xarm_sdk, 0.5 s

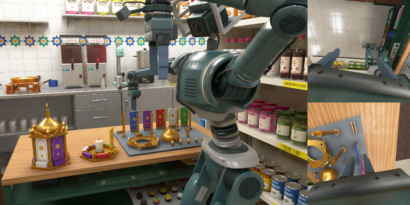R 263 -718 170, 0 0 -100, 17 -99 0, 26. L 305 359 484, 0 0 -100, 0 -100 0, 110. Base. Camera 429 1016 538, -17 -97 -19, -99 17 -1
right.set_servo_cartesian([262.5, -718.1, 169.6, 179.7, 0.0, 9.7])
right.set_gripper_position(199)
left.set_servo_cartesian([305.2, 359.3, 484.0, 180.0, 0.0, 0.0])
left.set_gripper_position(850)
base.move(0.0, 0.0, 0.0)

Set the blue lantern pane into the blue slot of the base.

right.set_servo_cartesian([262.1, -716.8, 137.4, 180.2, 0.0, 9.7])
